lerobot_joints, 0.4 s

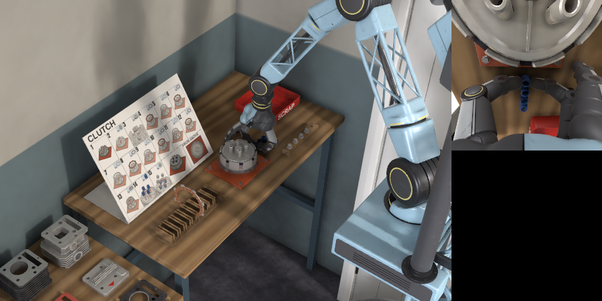R joints 24 36 20 116 -22 28 9, 662 -79 13, 8 1 -100, 100 4 8, 12, tips 0 -20 157, 30 97 176, 0 15 160, -30 99 175. Torso joints 486. Base. Camera -359 1367 1486, 48 -60 -65, -78 -63 1
{"j1.pos": 23.8, "j2.pos": 35.7, "j3.pos": 19.5, "j4.pos": 115.6, "j5.pos": -22.4, "j6.pos": 27.5, "j7.pos": 9.1, "grip.pos": 8, "thumb_x.pos": 0.0, "thumb_y.pos": -20.5, "thumb_z.pos": 157.5, "index_x.pos": 30.3, "index_y.pos": 96.6, "index_z.pos": 176.0, "middle_x.pos": 0.0, "middle_y.pos": 15.3, "middle_z.pos": 160.1, "ring_x.pos": -30.3, "ring_y.pos": 99.1, "ring_z.pos": 174.8, "t1.pos": 486.4, "forward.pos": 0.0, "left.pos": 0.0, "turn_left.pos": 0.0}

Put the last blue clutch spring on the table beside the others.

{"j1.pos": 23.8, "j2.pos": 35.7, "j3.pos": 19.5, "j4.pos": 115.6, "j5.pos": -22.4, "j6.pos": 27.4, "j7.pos": 9.0, "grip.pos": 8, "thumb_x.pos": 0.0, "thumb_y.pos": -21.0, "thumb_z.pos": 157.0, "index_x.pos": 30.3, "index_y.pos": 96.6, "index_z.pos": 176.0, "middle_x.pos": 0.0, "middle_y.pos": 15.4, "middle_z.pos": 160.1, "ring_x.pos": -30.3, "ring_y.pos": 99.9, "ring_z.pos": 174.9, "t1.pos": 486.4, "forward.pos": 0.0, "left.pos": 0.0, "turn_left.pos": 0.0}
